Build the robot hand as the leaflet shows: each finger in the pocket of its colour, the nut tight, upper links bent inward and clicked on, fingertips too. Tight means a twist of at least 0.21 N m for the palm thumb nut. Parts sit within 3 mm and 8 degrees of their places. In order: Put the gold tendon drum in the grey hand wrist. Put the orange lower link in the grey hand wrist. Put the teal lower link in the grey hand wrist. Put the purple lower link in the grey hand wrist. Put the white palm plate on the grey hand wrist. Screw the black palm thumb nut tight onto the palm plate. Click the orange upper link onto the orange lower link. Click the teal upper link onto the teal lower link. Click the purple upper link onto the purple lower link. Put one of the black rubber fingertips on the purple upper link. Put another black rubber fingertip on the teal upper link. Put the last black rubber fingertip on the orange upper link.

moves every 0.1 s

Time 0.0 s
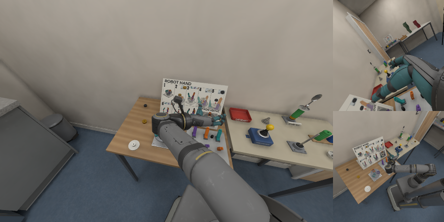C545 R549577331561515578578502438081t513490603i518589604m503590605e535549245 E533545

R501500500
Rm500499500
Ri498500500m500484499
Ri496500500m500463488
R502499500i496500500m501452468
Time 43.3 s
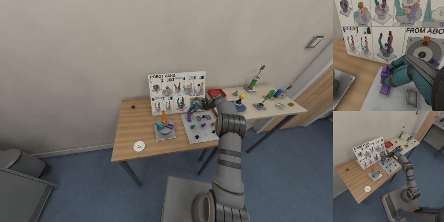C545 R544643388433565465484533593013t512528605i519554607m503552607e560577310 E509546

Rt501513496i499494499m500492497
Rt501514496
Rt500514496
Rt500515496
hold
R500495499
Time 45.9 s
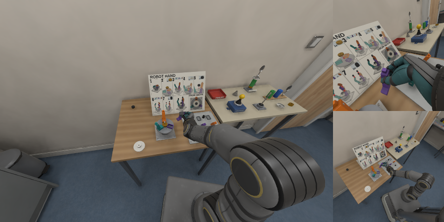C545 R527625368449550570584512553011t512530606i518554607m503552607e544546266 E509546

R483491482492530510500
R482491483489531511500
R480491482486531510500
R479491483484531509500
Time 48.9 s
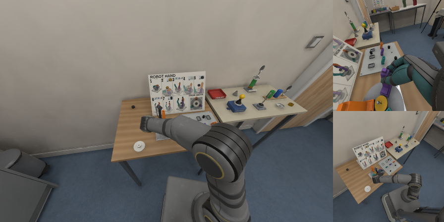C545 R513626354508563577591526469011t512530606i518554607m503553607e531551277 E509546

R501506500
hold
R501503500
hold
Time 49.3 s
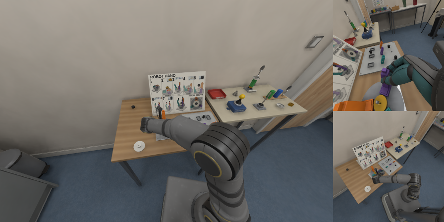C545 R513628354508563577591526469011t512530606i518554607m503552607e530551277 E509546

hold
Rt501492500i500507500m500507500
Rt504491500i499506500m500505499
Rt507491500m500505499
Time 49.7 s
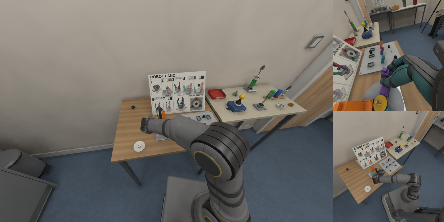C545 R513628354508563577591526469022t514524606i517559607m503557606e530551277 E509546

Rt504490500i500506500m500506499
Rt498491499m500506500
Ri501505499m501506500
Rt496496499
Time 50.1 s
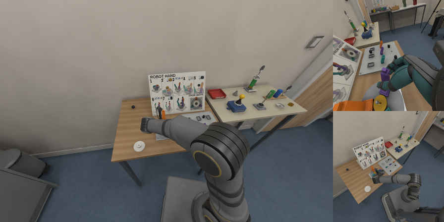C545 R513628354508563577591526469037t514515605i518564607m503563606e530551277 E509546

hold
Ri500500499m500501499
Rt499500500
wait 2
R500493493t500502500i495501500m501475477
R497488485499498499500t500506499i495497500m502472457
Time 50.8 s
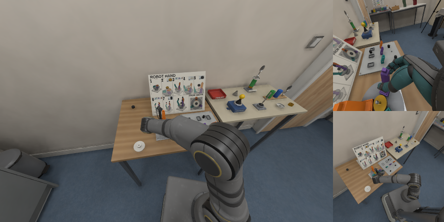C545 R513628353508563577591526469035t513514605i517565605m503558602e530551277 E509546

R489489478498492497500t500501500i496500500
R480495476496485495500t500499500m501494481
R470504477495477493500m500499495
R464510479494472492500m500500498
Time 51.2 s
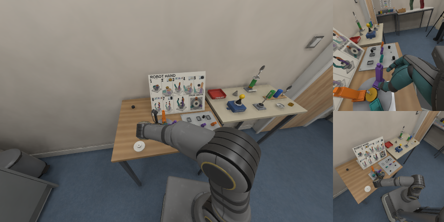C545 R507625346500566575596521481023t513515605i513564605m505536565e532549272 E509546

R461515480493469491500
R460516481492468491500
R460516482492468491500
R460516482493468491500
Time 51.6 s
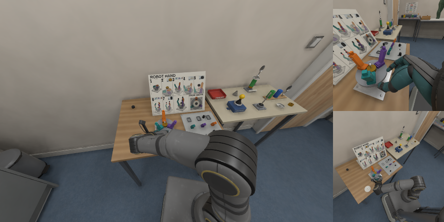C545 R493631339482572567598511515024t513515605i513564605m505537562e530549271 E509546

R460515482493468491500
R459515482493468491500
R459515483493468491500
R460516483493468491500
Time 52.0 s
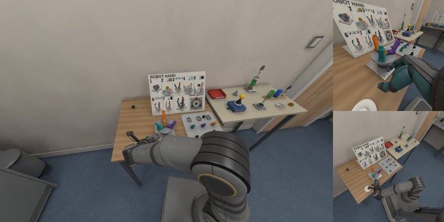C545 R479636333469580552588503548024t513515605i513564605m505537562e528550271 E509546

R463515485493470492500
R467515487494474493500
R476517493496482495500
R484519497497489497500
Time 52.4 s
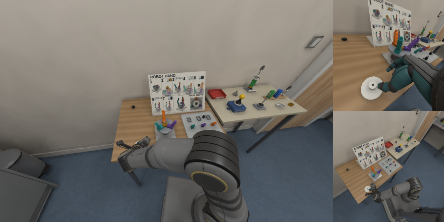C545 R468642328463586536569500572024t513515605i513564605m505537562e525551273 E509546

R492514500
R497508501
R500502501
hold
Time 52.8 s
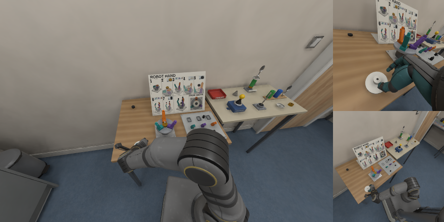C545 R465645328463587533566500575024t513515605i513564605m505537562e523553275 E509546

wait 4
R502499501
hold
hold
hold
R497509504
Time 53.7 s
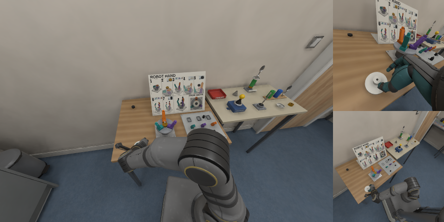C545 R466645328463587533566500575024t513515605i513564605m505537562e523553275 E509546

R493518507
R491525509501500500500e479515511
R491524509
R495517507
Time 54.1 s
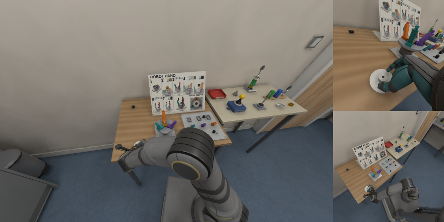C545 R463653331463587533566499575024t513515605i513564605m505537562e517557278 E509546

hold
R500503502
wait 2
Rt500503500i500497500
Rt499505500i500495500
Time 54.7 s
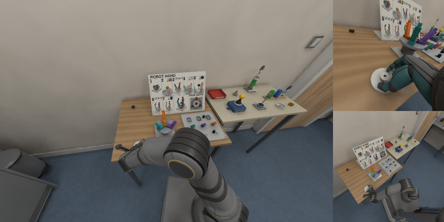C545 R462654331463586534566499575023t514515605i513564605m505537562e516558279 E509546

Rt499505500
Rt499505500i500495500
Rt499505500i500495500
Ri500495500
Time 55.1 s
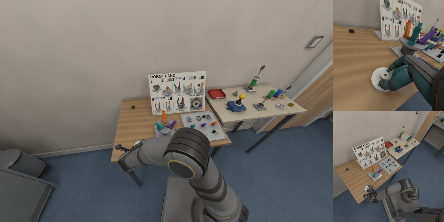C545 R462654331463586534566499575016t514520605i513559605m505537562e516558279 E509546

Rt499505500i499500500
Rt499505500i500501500
Rt499505500
Rt499506500
Rt499506500
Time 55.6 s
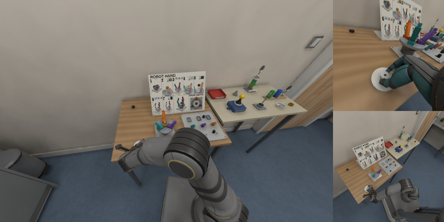C545 R462654331463586534566499575011t514525605i513559606m505537562e516558279 E509546

Rt498503499i500496499
Rt499507498i501490498m500500499
Rt499511496i501484496m500500497
R501498500t500513495i502484496
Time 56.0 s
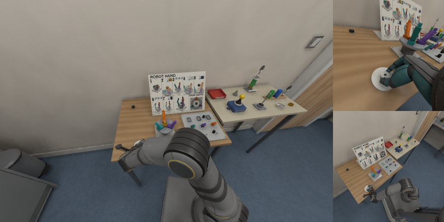C545 R462654331463586534566499575008t514527605i513558605m505537561e516558279 E509546

R502489501t499514495m500500497
R503477503500498501500t500514495m500500497
R504461509500491504500t500510497i501490497
R504450516501483507500t501506499i500493499m500500497
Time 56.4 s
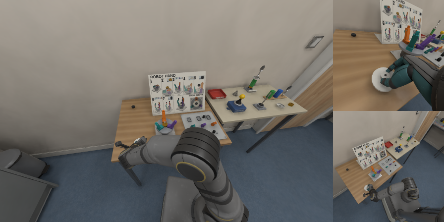C545 R463646333459586532562501578008t513527604i513557605m505537557e520555277 E509546

R503445522502475511500
R502445526502471513500m500500498
R501447528502468515500t502507498m500501498
R501449527503468514500t502509498i501492498
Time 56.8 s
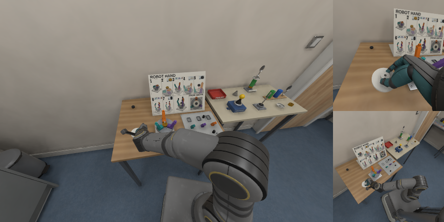C545 R462629341439578517534506594009t513526605i512558606m505537555e533548270 E509546

R504459523503474512500t502510497i502490497
R505470517502481508500t502511497i502489497m500500499
R506479512501487506500t502512496i502488497m500500499e512499501
R506485511501490504500t501508497i501492498e513500506
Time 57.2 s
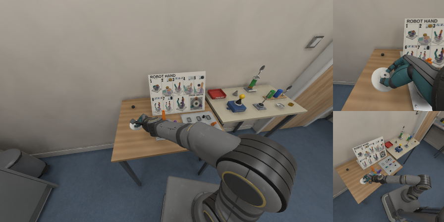C545 R463619345430572504512506599008t514527605i513557605m505538554e539546267 E509546

R506488510501493503500t500507498i500494499e516501511
R507489509502494502500m500500501e521502514
R511487511502493501500t501507498e531504519
R515484512502492501500i501493498e542507524
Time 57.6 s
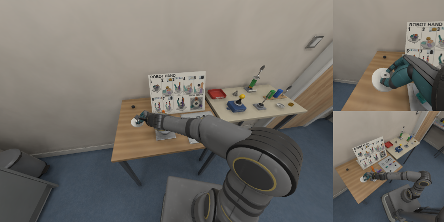C545 R465616348429571500504505600009t513527604i512558606m505538554e546547271 E509546

R529482516502494499500e554511523
R549482520504497494500e562514515
R568487522504502487500e558513502
R580494520503507482500t501508498i501491498e546508489
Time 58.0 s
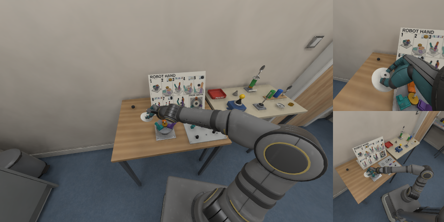C545 R480612355435576501502501600009t514527604i513558605m505538554e563550277 E509546

R575508516501509481500t501509498i501490498m500500499e527503485
R562524513500508484500t501511497i501489497e510500489
R543535510499504489500t501512496i502488497e497498497
R524536507499502494500t501514496i502487497m500500499e488497502
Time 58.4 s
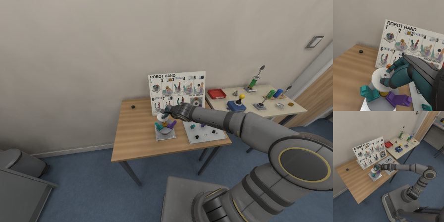C545 R500619359449586505510500600008t514527604i512557605m505538553e569551273 E509546

R511528503i502486496
R504516501
Rt501509497i502490497
Rt500506498i501493498
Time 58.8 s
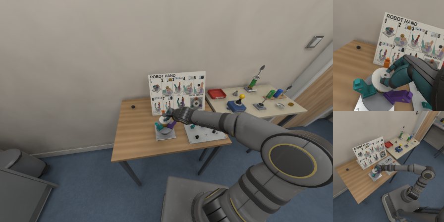C545 R501625360450587505510500599008t514527605i513557605m506538553e566550274 E509546

Rt501506498m500500501
Ri501494499
hold
hold
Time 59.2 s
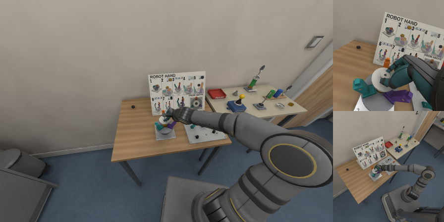C545 R501625360450587505510500599009t514526604i513558605m505538554e566550274 E509546

hold
R500500500
hold
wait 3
R501501499
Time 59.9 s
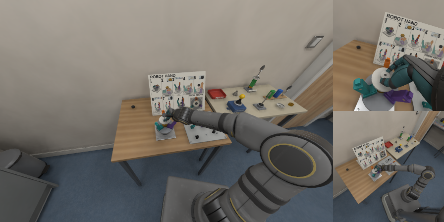C545 R501625359450587505510500599009t514527604i513558605m505538554e565550274 E509546

R501502498
R501503497
R501503498501499501500
R501504499
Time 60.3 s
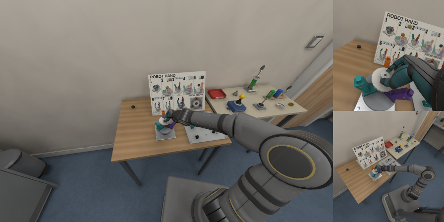C545 R501626359450586505510499600009t514527604i513558605m505538554e565550273 E509546

R501505500
R501507500
R501507500
R501508500
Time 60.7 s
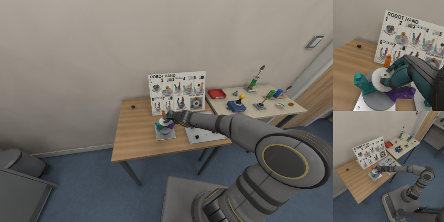C545 R501628359449586506509499600009t514527604i513558605m505538554e562549273 E509546

R500507500
R500507500
R500507501
R501507501
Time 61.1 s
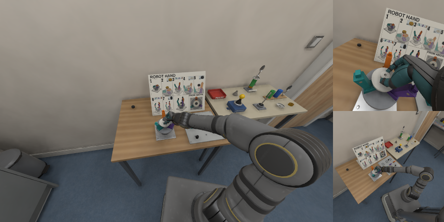C545 R501631359449586505509499600009t514527604i513558605m505538554e559548274 E509546

R501507501
R501507500
R501507500
hold
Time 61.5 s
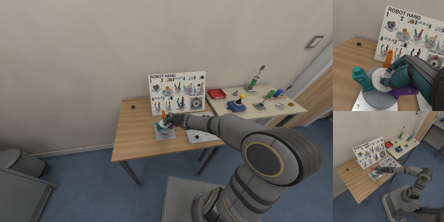C545 R501633359449586505509499600009t514527604i513558605m505538554e555548274 E509546

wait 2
Ri500493499m500500501
Rt501508498i501491498
Rt501509498i501490498m500500499
Rt500505499i500495499m500500499
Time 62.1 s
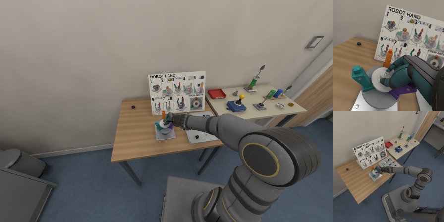C545 R501633359449586506509499600009t514527605i513557605m505538554e553548274 E509546

R500499500t500500499i500501500
Rt500499500
Rt500498500i500502500
R501498501t500498500i500502500
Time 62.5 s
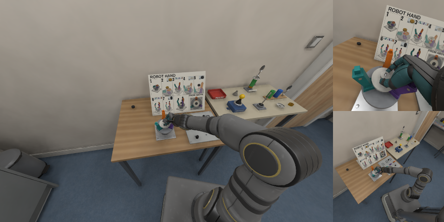C545 R501633359450586506509499600012t514525605i513560606m506538553e554548274 E509546

R502496501t500497500i500503500
R504490502t500490500i500508500m500499504
R508480503t499490500i500505500m500499506
R509468504m500499506
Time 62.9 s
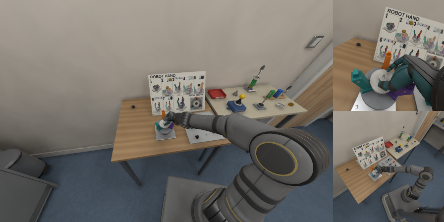C545 R503630359450586505509499600022t514516605i513566606m506536558e560549274 E509546

R508457504m500500505
R505455502i500499500e540513495
R503461501m500500502
R501474500
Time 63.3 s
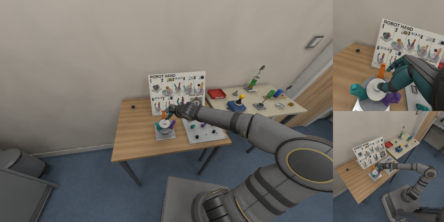C545 R504616360450586506510499600024t513514604i513565606m505536561e574553273 E509546

R501486500m500500501
hold
hold
hold
hold
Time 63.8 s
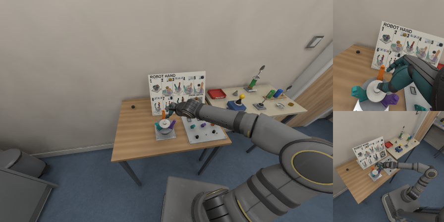C545 R504614360449586506509499600024t513514604i513565606m505536562e576554273 E509546

B500504500
B500515500
B500531500
B500545501
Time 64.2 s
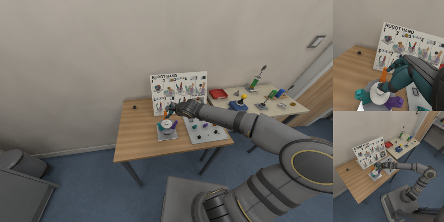C545 R504614360449586506509499600024t513514604i513565606m505536562e575554273 E509546

B500554501
B500556501
B500552500
B500543500
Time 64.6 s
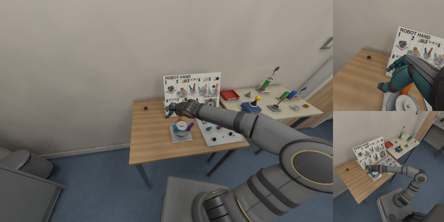C545 R504614360450586506509499600024t513514604i513565606m505536562e577554273 E509546

B500530500
hold
B500503500
B500500500
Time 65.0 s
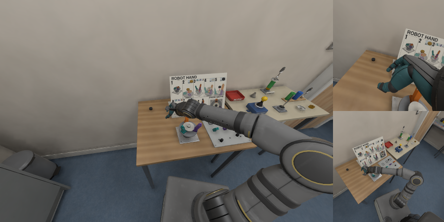C545 R504614360449586506509499600024t513514604i513565606m505536562e576554273 E509546

B500502500
B500503500
B500504500
B500505500
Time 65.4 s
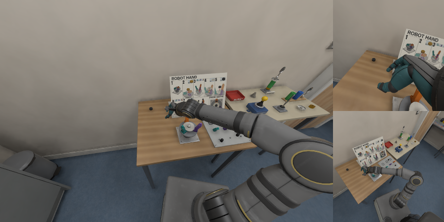C545 R504614360449586506509499600024t513514604i513565606m505536562e576554273 E509546

B500506500
B500507500
B500508500
B500508500
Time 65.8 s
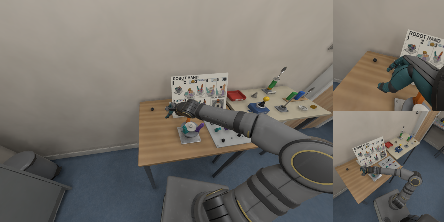C545 R504614360449586506509499600024t513514604i513565606m505536562e576554273 E509546

B500509500
B500509500
B500510501
B500510501
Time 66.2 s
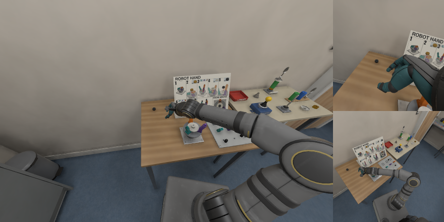C545 R504614360449586506509499600024t513514604i513565606m505536562e576554273 E509546

B500511500
B500511500
B500511500
B500511500
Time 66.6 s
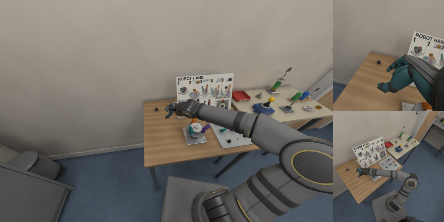C545 R504614360449586506509499600024t513514604i513565606m505536562e576554273 E509546

B500511500
B500511500
B500511500
B500511500
